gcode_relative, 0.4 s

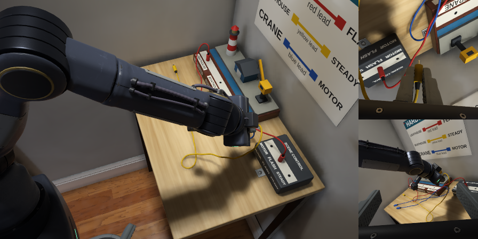R 366 -108 1135, 66 75 -7, 69 -64 -34, 110. L 659 144 943, 63 19 -76, 30 83 46, 11. Camera 363 -184 1545, 18 55 -81, 94 -34 -2

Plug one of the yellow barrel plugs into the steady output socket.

T1 G91 G1 X0.0 Y-0.3 Z0.0
T2 G91 G1 X39.9 Y-90.3 Z-28.0 A-23.1 B-3.7 C12.5 S0.0
